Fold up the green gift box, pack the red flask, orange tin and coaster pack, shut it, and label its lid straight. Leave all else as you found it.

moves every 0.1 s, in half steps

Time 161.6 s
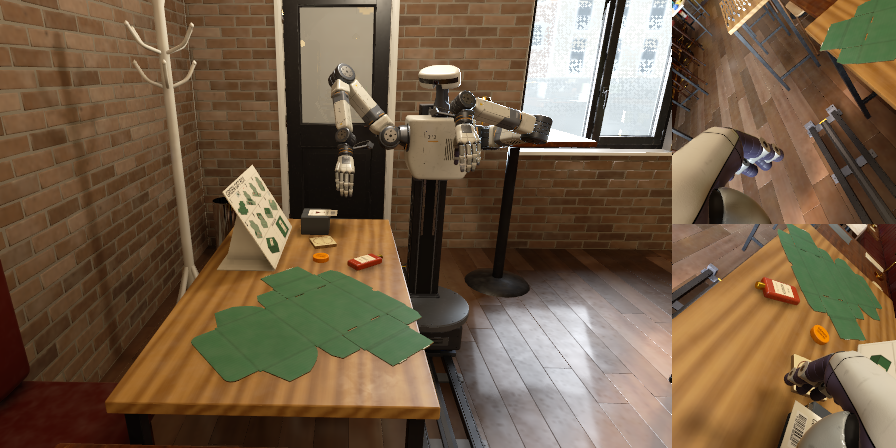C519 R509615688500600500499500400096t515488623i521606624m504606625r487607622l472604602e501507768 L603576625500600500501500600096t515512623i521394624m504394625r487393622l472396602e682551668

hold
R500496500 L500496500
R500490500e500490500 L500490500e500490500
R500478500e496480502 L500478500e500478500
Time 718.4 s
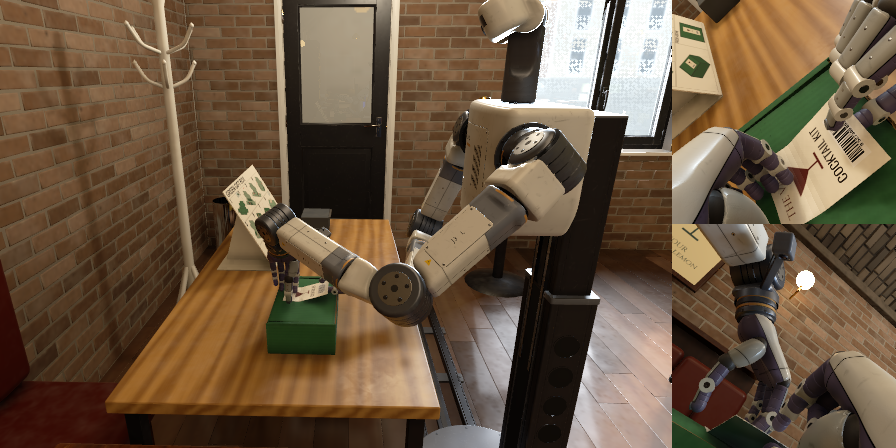C519 R492627500406534502466406501006t515531624i516558625m506545565r490542557l478542553e566617578 L470629493499599488498488401049t515486624i521422626m504421625r488420622l473418609e527594424

R502500501m500499504r500499504l501498506 Li500491500
R507500500m500499507r500498506
R510502500m500500505r500499505l500499502 Li500490500
R513500500t499502500m500500505l500500502
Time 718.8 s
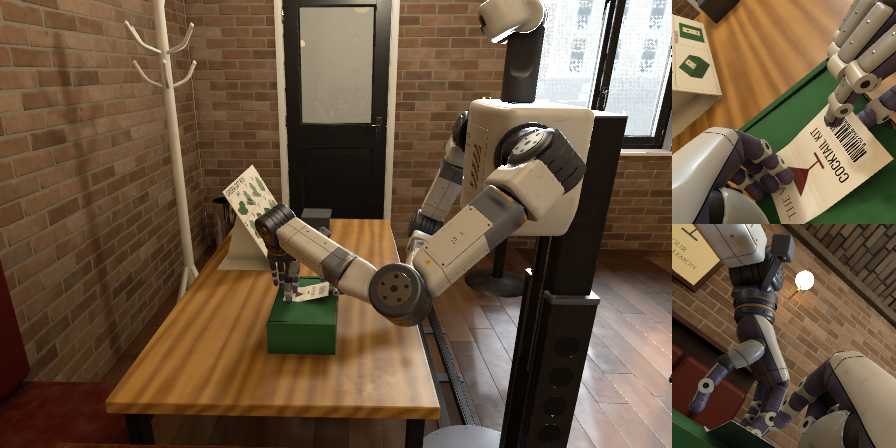C519 R492627500406534502466406501009t516528624i516560625m506543572r490540564l478540558e567617579 L470629493499599488498488401049t515486624i521422626m504421625r488420622l473418609e527594424

R516500499
R517500500t499503500r500500501
R518500499t499504499 Li500489500
R520500500t499505499l501499501e504500505
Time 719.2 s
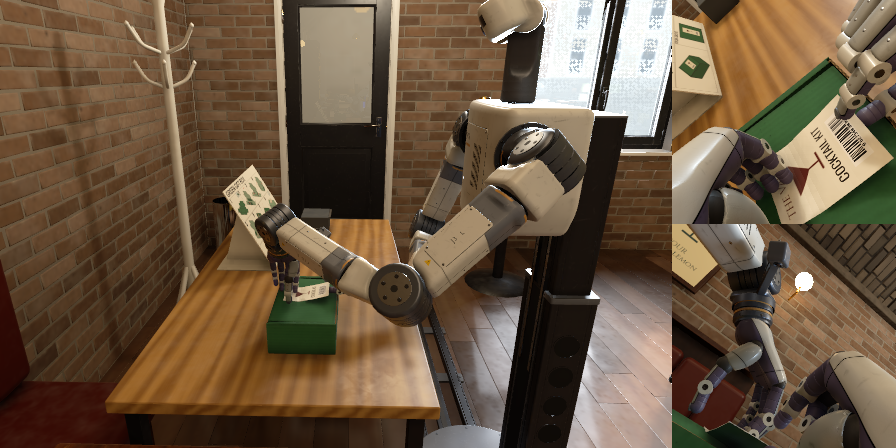C519 R496626500406534502466406501006t515530624i516560625m506544574r490540566l478540559e568617579 L470629493499599488498488401050t515486624i521421625m504420625r488420622l473418609e527594424

R514502501t500504499 Lm499495502
R506502502t500502500
R502504501
Li500491500
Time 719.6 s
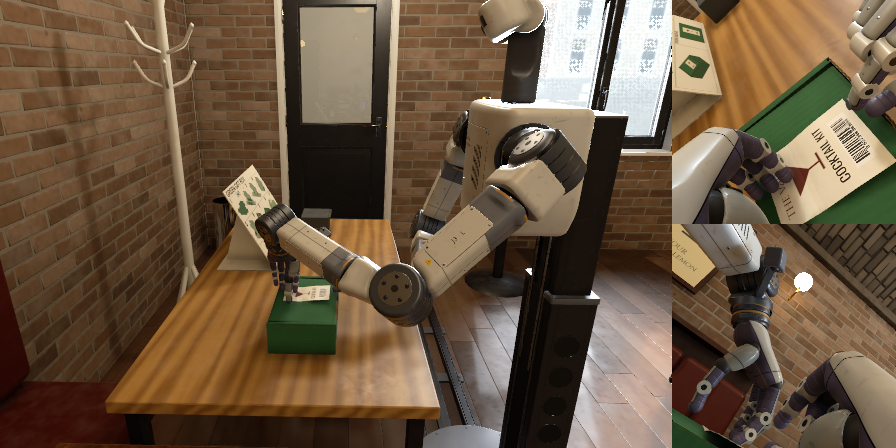C519 R498626500406534502466406501004t515533624i516560625m506544574r490540566l479539560e569617579 L470629493499599488498488401051t515486624i521420625m504420625r488420622l473418609e527594424

hold
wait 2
Li500492500
R494502501
R493504502
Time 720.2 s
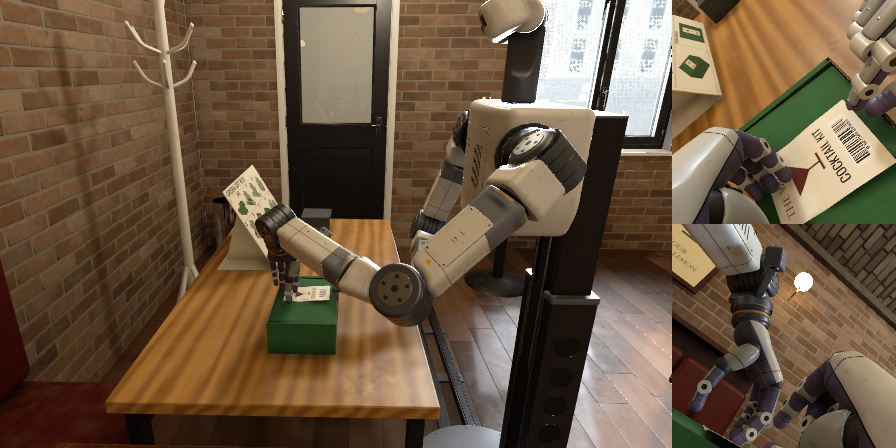C519 R498627500406534502466406501004t515533624i516560625m506544574r490540566l479539560e569617579 L470629493499599488498488401051t515486624i521419625m504420625r488420622l473418609e527594424

Li500493500
R494502501
hold
R500500500 Li500494500
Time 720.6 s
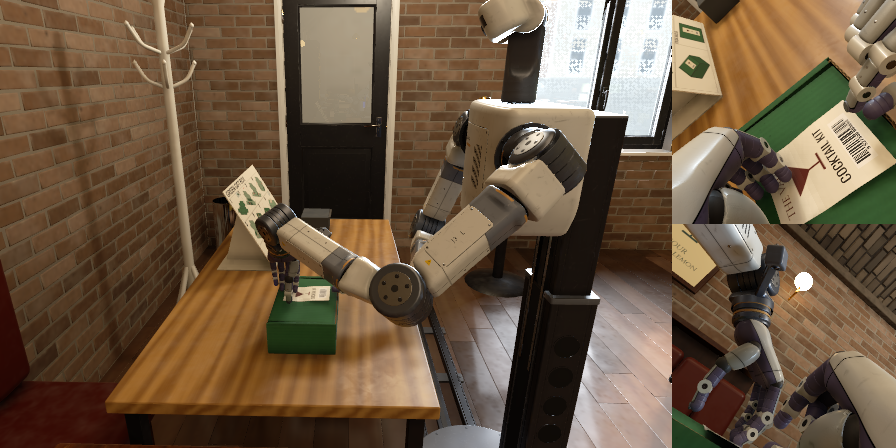C519 R497627500406534502466406501004t515533624i516560625m506544574r490540566l479539560e568617579 L470629493499599488498488401051t515486624i521419625m504421625r488420622l473418609e527594424

R526496505500498497500 L507516498
R554490510501496496500t500498500i500502500 L515514496
R561484532501492488500 L527512497i500496501
R552478554500486480500t500497500i499504500 L535514496m501495502
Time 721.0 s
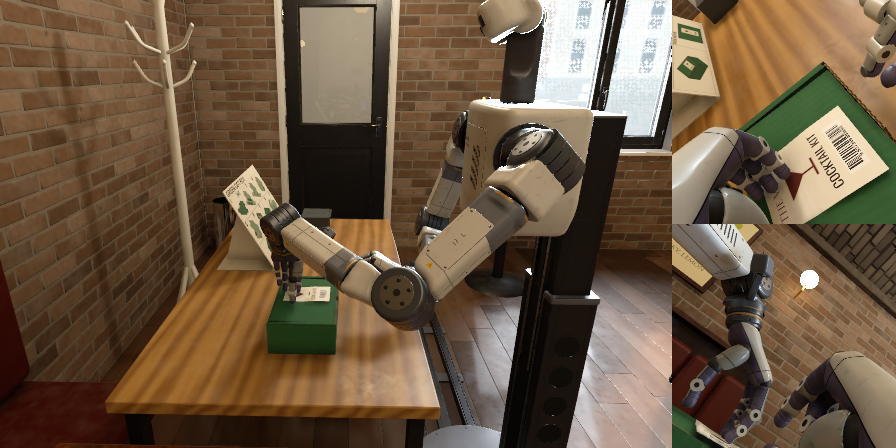C519 R507624505408540498460408499006t515531624i516562625m506544574r490540566l479539560e574616586 L473629493499599488499488401053t515486624i520415626m503420626r488420622l473418609e529595422

R543476567501484476500e521452603 L540514497i501500501
R537478567502484474500t500496500i499504500e516444599 L540516497i502502500
R522482554501488481500 L540518497i502502500m501498500
R505486534t500495500i500505500 L539518494i502503500m501499500
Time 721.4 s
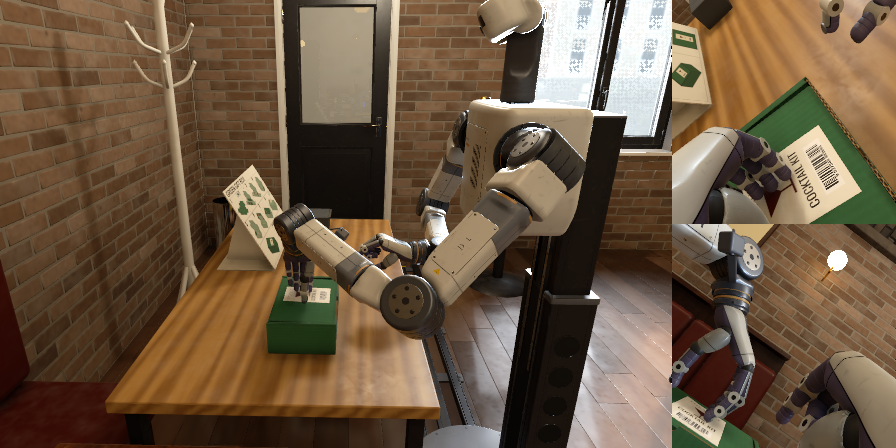C519 R514620517416554489447416493012t515527624i515566625m507544574r490540566l479539560e578606605 L481630493499599488499488401052t515486624i521418626m503419626r488420622l473418609e532597419

R494488525501498496500 L539516494
R491490526t500496500i500505500 L539516494i501502500m502499501
R493490527500500497500t500496500 L538516496
R493490527500500497500t500495500i500505500 L540516497i500501500
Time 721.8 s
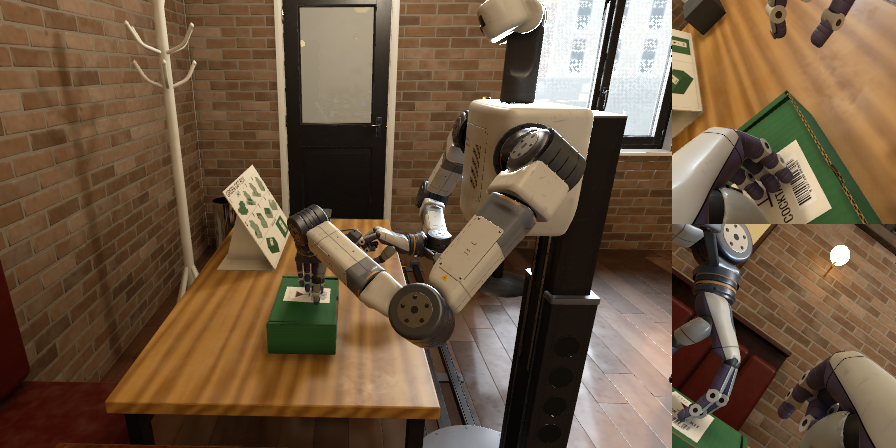C519 R513618522418556489445417493020t515523624i515571625m507544574r490540566l479539560e578601611 L488630493499599488499488401050t515486624i521421625m504421625r488420622l473418609e536600416

R493490527501498496500 L541516495
R493490527t501496500i500504500 L538512493t500501500m500496501r500499500l500499500
R493490527500500497500t501496500i500503500 L518484489i501498500
R494490525501500496500t500495500i500504500 L495450484t500503500i501495500m500493501r500497500l500497500
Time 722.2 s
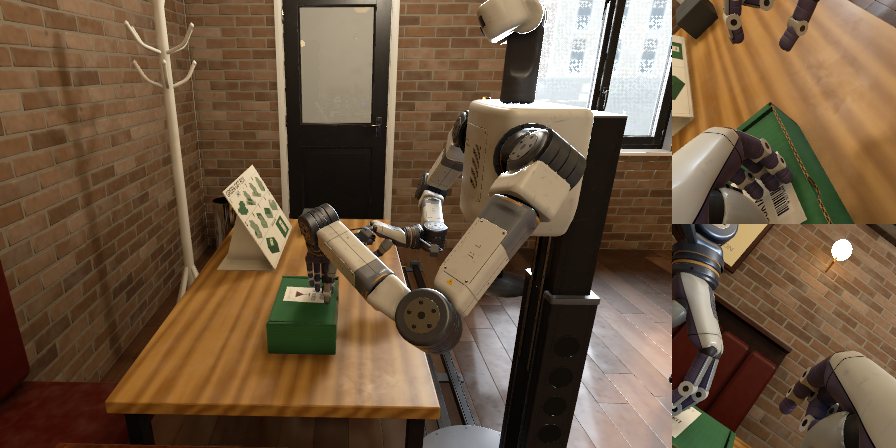C519 R512616528419558488443418492027t515518624i515576625m506544574r490540566l479539560e578596617 L493628492500599486499486401052t515486624i521420625m505418626r488419622l473417609e538601414

R494490528t500496500i500504500 L471434469i500496500m500497500
R494490528501498496500t500496500i500504500 L460444450t500505500i499496500m500498499r500496500l500496500
R495490526t500496500i500504500e497466525 L455452439i499497500r500496500
R494488525500500497500t500496500i500504500 L454454438t500505500i500496500m500497499r500495500l500496500
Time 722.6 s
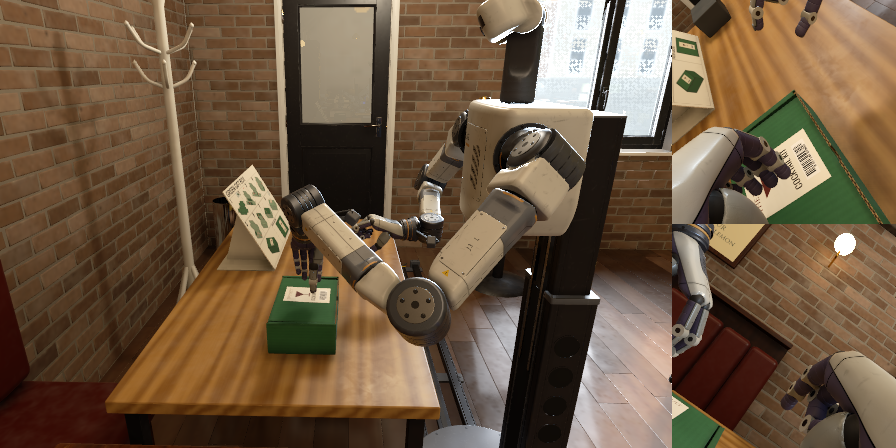C519 R511614534421560488441420491034t515513624i515581625m506544574r490540566l479539560e579589622 L485616481500599486498486401061t515491624i521415625m505415625r488415622l473413609e533594410

R493490527500500497500t500496500i500504500 L454456438t500504500i500496500r500496500l500499500
R494490525501498496500 L455456439t500504500i500496500m499496500r500496500l500497499
R497494518 L455456439t500504500i500496500m500496500r500496500l500496499
L457458443m500497500
